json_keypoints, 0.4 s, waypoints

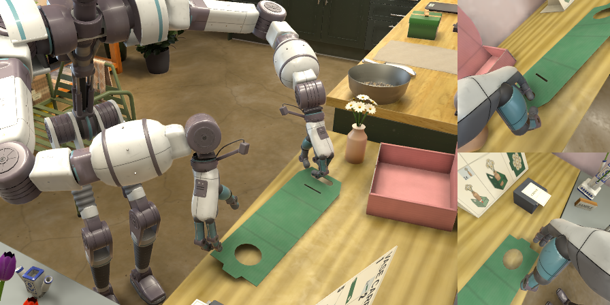R 743 50 122, -6 44 -89, 44 -79 -42, 101, tips 22 -2 153, 30 119 154, 6 119 155. L 598 489 28, -18 -8 -98, -98 3 18, 9, tips 24 -36 134, 26 -76 135, 9 -55 79. Base. Camera 1530 -465 918, -70 48 -53, 57 82 -2
{"right": {"points": [749.6, -3.3, 229.0, 716.4, 97.9, 147.2, 769.5, 2.4, 96.3], "thumb": [21.6, -2.3, 153.4], "index": [29.8, 118.6, 154.3], "middle": [5.9, 118.7, 154.6]}, "left": {"points": [619.5, 498.0, 146.1, 583.7, 489.0, 31.0, 612.3, 488.1, 25.8], "thumb": [23.7, -35.8, 133.6], "index": [26.4, -76.1, 135.2], "middle": [8.9, -54.6, 79.3]}, "base": [0.0, 0.0, 0.000]}

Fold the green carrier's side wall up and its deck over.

{"right": {"points": [749.5, -3.7, 229.3, 716.2, 97.4, 147.5, 769.2, 1.9, 96.6], "thumb": [21.7, -2.7, 153.4], "index": [29.7, 118.3, 154.5], "middle": [5.8, 118.8, 154.6]}, "left": {"points": [643.9, 507.6, 160.2, 595.1, 492.0, 51.3, 614.0, 491.2, 44.7], "thumb": [25.7, -50.8, 126.6], "index": [29.5, -62.2, 127.8], "middle": [8.6, -55.0, 79.0]}, "base": [0.1, 0.1, 0.000]}
